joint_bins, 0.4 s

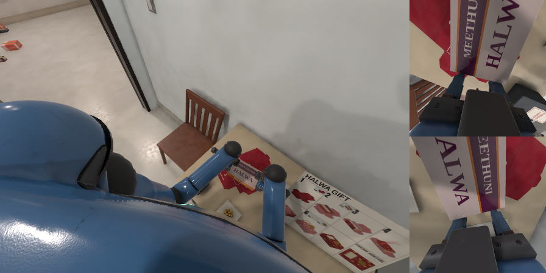R joints -15 -7 114 -4 -100 -67, 408 -145 92, 14 -3 -99, 98 -16 14, 56. L joints -28 3 104 -3 -99 -73, 440 39 93, 14 -2 -99, -98 17 -14, 56. Torso joints 733. Base. Camera 94 29 866, 49 23 -84, 42 -91 0

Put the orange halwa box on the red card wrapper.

114 129 117 121 133 181 152 141 140 104 135 142 76 152 128 128 128 128
